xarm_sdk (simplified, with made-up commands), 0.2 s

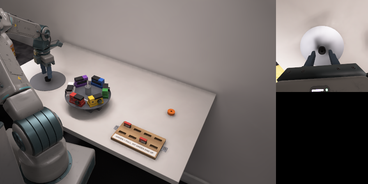R 552 282 43, 0 0 -100, -51 -86 0, 45. Camera -363 -355 759, 78 14 -61, 23 -97 8
arm.set_servo_cartesian([552.3, 281.9, 43.4, -179.8, 0.0, -30.4])
arm.set_gripper_position(347)

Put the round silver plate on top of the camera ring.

arm.set_servo_cartesian([552.3, 282.1, 27.2, -179.9, 0.1, -30.5])
